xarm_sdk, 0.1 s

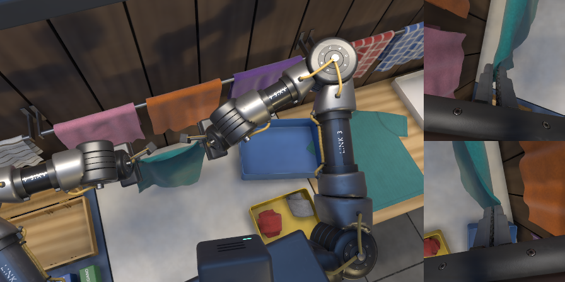R 483 -117 410, 38 15 -91, 93 -7 37, 2. L 499 87 410, 35 -20 -91, -93 6 -37, 6. Camera 111 17 1284, 38 -17 -91, -39 -92 0
right.set_servo_cartesian([483.1, -117.3, 409.6, 157.9, -9.3, 89.7])
right.set_gripper_position(18)
left.set_servo_cartesian([499.1, 87.1, 410.3, -158.0, -9.4, -97.7])
left.set_gripper_position(50)

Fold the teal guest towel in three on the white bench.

right.set_servo_cartesian([483.0, -117.4, 409.7, 157.9, -9.3, 89.8])
right.set_gripper_position(4)
left.set_servo_cartesian([499.1, 87.2, 410.5, -157.9, -9.4, -97.6])
left.set_gripper_position(40)
